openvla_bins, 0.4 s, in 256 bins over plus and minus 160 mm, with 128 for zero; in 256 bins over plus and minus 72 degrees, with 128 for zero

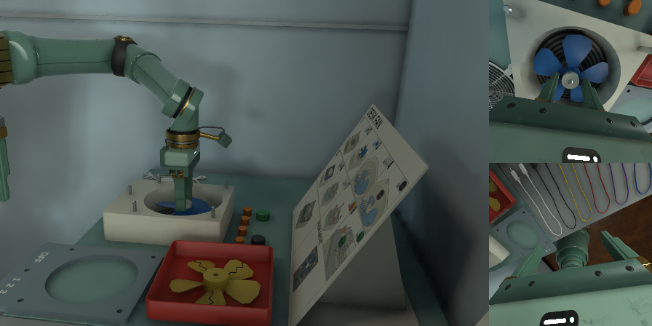R -299 47 438, -3 95 31, -37 28 -89, 110. L -128 78 923, -3 95 32, -12 31 -94, 44. Base. Camera 1205, 3 -95 -31

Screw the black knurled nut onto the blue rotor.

128 128 128 128 128 128 255 160 104 105 128 128 128 108 128 128 128
